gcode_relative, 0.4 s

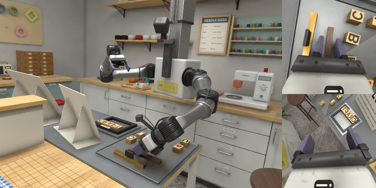R 471 -36 307, 11 77 -63, 98 -20 -8, 94. L 663 441 33, 22 -69 -69, -95 -31 0, 32. Base. Camera 1122 1004 409, -61 -77 -20, -79 61 6

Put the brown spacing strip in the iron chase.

T2 G91 G1 X-0.5 Y0.3 Z-2.0 A0.0 B0.0 C0.0 S0.0
